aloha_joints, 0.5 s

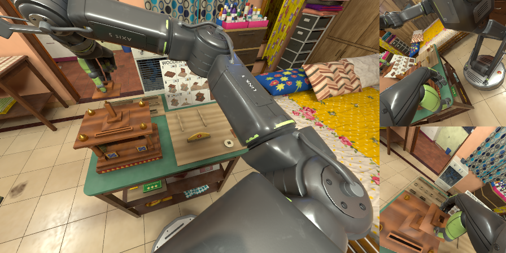R joints 107 12 -81 77 -113 101 -102, 566 -30 1125, -1 1 -100, 95 -32 -1, 39, tips 15 17 124, 24 71 125, 6 72 125, -10 43 56, -22 41 51. L joints 123 71 -113 102 137 -86 -73, 367 292 1039, -2 1 -100, 23 97 0, 33, tips 15 -23 124, 24 -71 125, 6 -71 126, -10 -40 66, -21 -39 60. Torso joints 384. Base. Head -34 48. Camera 88 -42 1351, 55 -38 -74, -56 -83 0
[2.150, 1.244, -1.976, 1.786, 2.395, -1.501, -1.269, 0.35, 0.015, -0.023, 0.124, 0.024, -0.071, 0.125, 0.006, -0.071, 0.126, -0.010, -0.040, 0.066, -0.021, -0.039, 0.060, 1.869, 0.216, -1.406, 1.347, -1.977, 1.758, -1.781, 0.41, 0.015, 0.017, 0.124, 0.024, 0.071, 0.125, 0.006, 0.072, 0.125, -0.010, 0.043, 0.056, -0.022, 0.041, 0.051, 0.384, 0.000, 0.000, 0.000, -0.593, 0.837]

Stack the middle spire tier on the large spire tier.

[2.151, 1.244, -1.975, 1.788, 2.395, -1.500, -1.267, 0.35, 0.016, -0.023, 0.124, 0.024, -0.070, 0.126, 0.006, -0.071, 0.126, -0.010, -0.040, 0.066, -0.021, -0.039, 0.059, 1.837, 0.150, -1.436, 1.301, -2.006, 1.719, -1.748, 0.25, 0.016, 0.039, 0.120, 0.023, 0.061, 0.123, 0.006, 0.062, 0.122, -0.010, 0.043, 0.056, -0.021, 0.041, 0.051, 0.384, 0.000, 0.000, 0.000, -0.590, 0.837]
